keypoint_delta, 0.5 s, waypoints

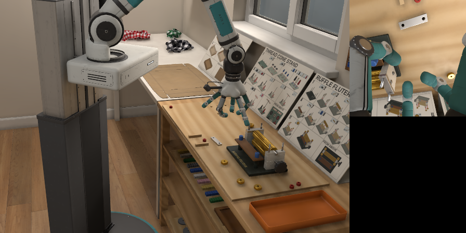R 238 656 1531, 3 100 2, 75 -4 66, 42, tips 0 -29 132, 112 -37 129, 17 23 132, -17 23 132, -113 -37 129. Base. Camera 792, 1 40 92, 100 -3 0

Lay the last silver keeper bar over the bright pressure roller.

R460578531482497535503501456t500500500i501500499m500500500r501499500l501501501 B500500500
